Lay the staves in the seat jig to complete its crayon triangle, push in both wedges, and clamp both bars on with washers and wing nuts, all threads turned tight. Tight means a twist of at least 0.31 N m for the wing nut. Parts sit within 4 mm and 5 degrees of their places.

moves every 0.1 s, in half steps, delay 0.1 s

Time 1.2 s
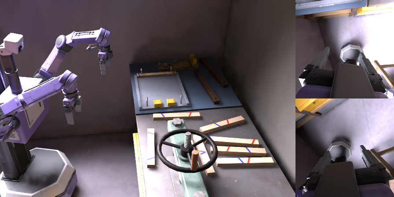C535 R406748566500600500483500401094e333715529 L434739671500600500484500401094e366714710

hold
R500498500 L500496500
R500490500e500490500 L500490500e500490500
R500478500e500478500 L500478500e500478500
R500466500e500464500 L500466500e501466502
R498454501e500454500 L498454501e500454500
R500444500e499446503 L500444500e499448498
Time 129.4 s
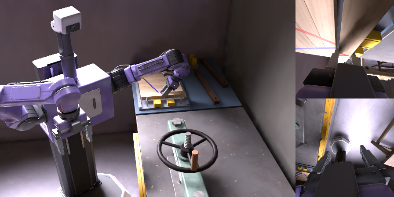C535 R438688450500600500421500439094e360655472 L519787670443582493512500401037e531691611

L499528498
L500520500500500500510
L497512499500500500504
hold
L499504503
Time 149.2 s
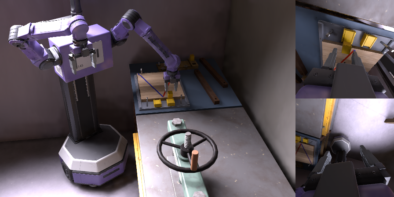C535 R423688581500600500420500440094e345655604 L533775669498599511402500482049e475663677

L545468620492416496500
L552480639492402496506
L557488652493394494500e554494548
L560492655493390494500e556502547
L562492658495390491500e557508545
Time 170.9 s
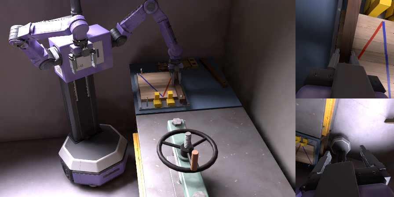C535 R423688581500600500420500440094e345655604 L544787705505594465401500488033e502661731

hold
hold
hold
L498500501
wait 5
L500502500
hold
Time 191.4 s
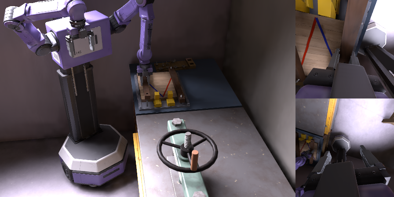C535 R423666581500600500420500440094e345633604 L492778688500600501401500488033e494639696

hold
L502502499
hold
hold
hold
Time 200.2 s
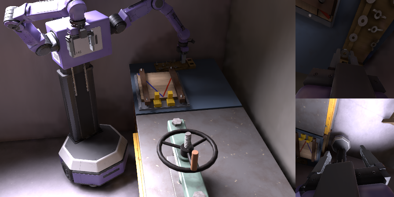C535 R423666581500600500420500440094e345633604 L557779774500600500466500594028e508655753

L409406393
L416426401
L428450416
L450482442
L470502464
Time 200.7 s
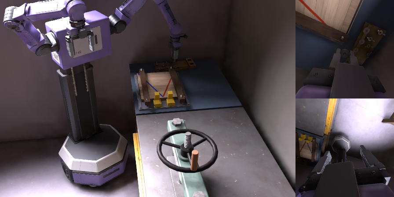C535 R423666581500600500420500440094e345633604 L541764754500600500466500594028e498637741

L487512483
L495512493500500500500
hold
hold
hold
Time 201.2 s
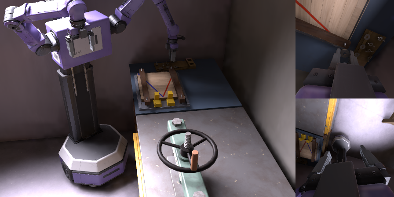C535 R423666581500600500420500440094e345633604 L539765751500600500466500594028e499637740

hold
hold
L500508500
L500518500
L498538501
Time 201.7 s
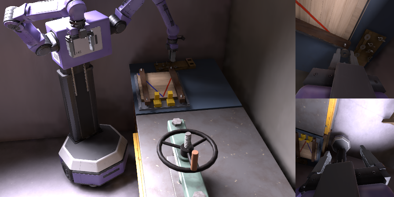C535 R423666581500600500420500440094e345633604 L539766751500600500466500594028e499637740

L498552501
L498558501
L500556500
L500546500
L500534500e515528518
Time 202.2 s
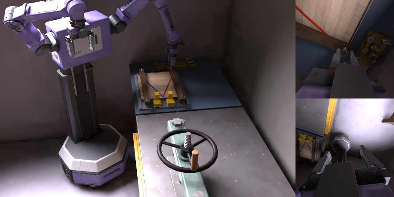C535 R423666581500600500420500440094e345633604 L538777751500600500466500594028e505645743

L500522500
L500514500
hold
hold
hold
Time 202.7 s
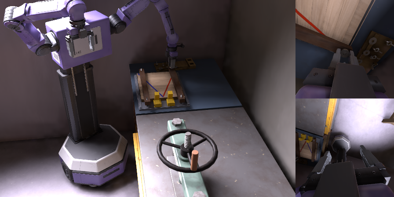C535 R423666581500600500420500440094e345633604 L539780751500600500466500594028e506648745

hold
L500504500
L500510500
L500514500498500501500
L500516500
hold
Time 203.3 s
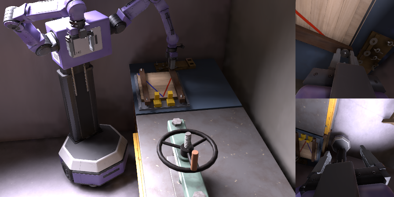C535 R423666581500600500420500440094e345633604 L539782751500600500466500594028e507649745

L498506501500500500513
hold
hold
hold
L500496500
L500492500
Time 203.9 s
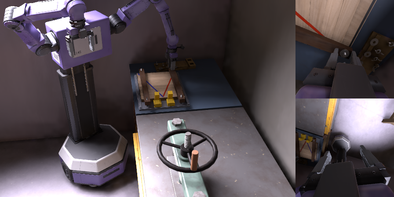C535 R423666581500600500420500440094e345633604 L538783751500600500466500594041e508650745

L500478500
L500464500
L499444498
L499430498
L500422500
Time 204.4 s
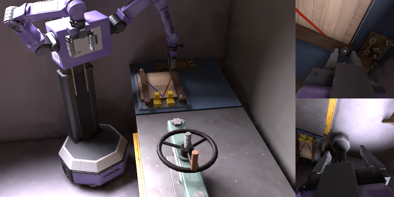C535 R423666581500600500420500440094e345633604 L538776751500600500466500594041e503644745

L500424500
L498438501
L500456500
L500476500
hold
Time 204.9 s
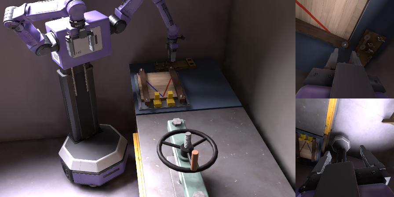C535 R423666581500600500420500440094e345633604 L538763751500600500466500594041e497636743

L500496500
hold
hold
B500500497
B500500487
B500500471
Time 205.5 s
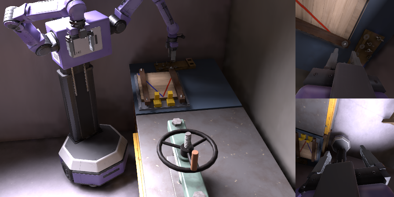C535 R423666581500600500420500440094e344633605 L539763751500600500466500594041e497636742

R497500499 L499500498 B500500455
R494500496 L499498496 B500500443
L498498494 B500500434
B500500427
L499500498 B500500423
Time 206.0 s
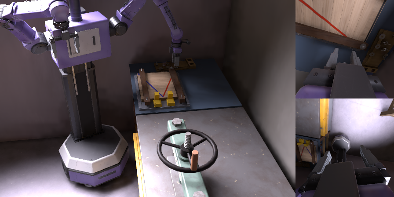C535 R399666577500600500410500456094e325633616 L545763722500600500484500599041e502636719

B500500423
B500500427
B500500433
B500500442
B500500454
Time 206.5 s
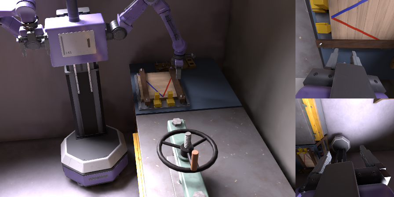C535 R367666578500600500402500480094e306633635 L544763681500600500510500599041e503636690

B500500469
R503500501 L501500504 B500500485
R504500500 B504500496
B515500501
B529500501
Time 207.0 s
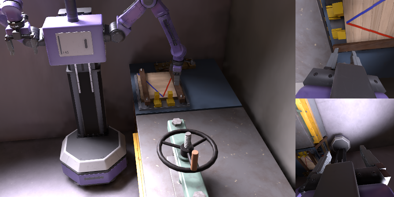C535 R357666580500600500401500488094e302633639 L542763669500600500518500598041e502636683

L502502493 B542500501
R501506485 B553500500
B561500500
B565500500
B566500500
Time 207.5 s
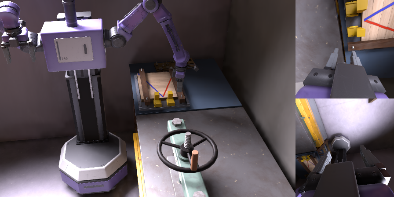C535 R361666555500600500401500488094e306633611 L546763644500600500518500598041e506636655

B564500500
B559500500
B550500500
B539500500
B526500500
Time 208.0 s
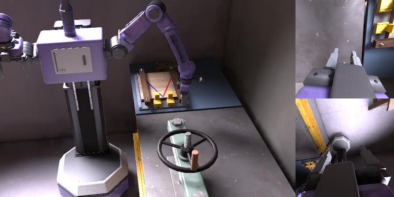C535 R365666524500600501401500488094e309633583 L550763614499600500518500598041e509636627

B512500500
B502500504
B499500512
B499500523
L501500502 B500500533
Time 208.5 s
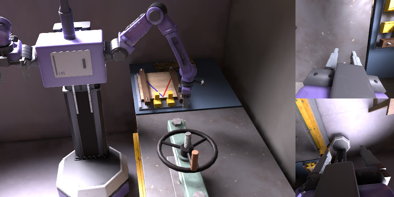C535 R367666521500600500401500486094e312633577 L551762613500600500516500599041e510636628

R504502494 L502502499 B500500542
B501500551
L501500504 B500500559
R501498504 B500500566
B500500572
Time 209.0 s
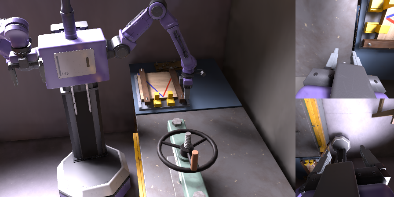C535 R386666517500600500404500471094e322633566 L554763636500600500501500600041e511636644

R503500501 L499500503 B500500577
B500500581
B500500584
B500500586
B500500587
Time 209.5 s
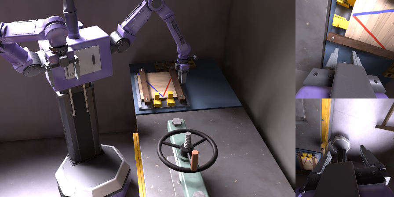C535 R425666520500600500417500444094e352633545 L548763685500600500471500596041e504636682

B500500586
B500500584
B500500581
B500500577
B500500571
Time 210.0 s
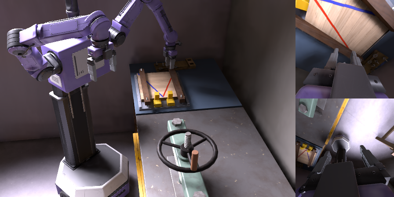C535 R458666532500600500436500423094e376633538 L531763724500600499446500584041e492636707

B500500565
B500500558
B500500550
L501500497 B500500541
R497500497 B500500532
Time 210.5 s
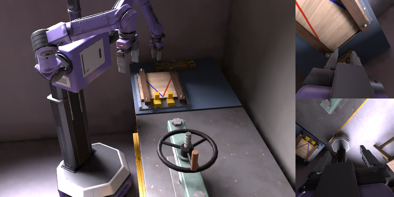C535 R482666550500600500456500410094e404633536 L508763754500600499427500569041e473636729

B500500522
L501498497 B500500512
R499500496 L503498497
hold
hold
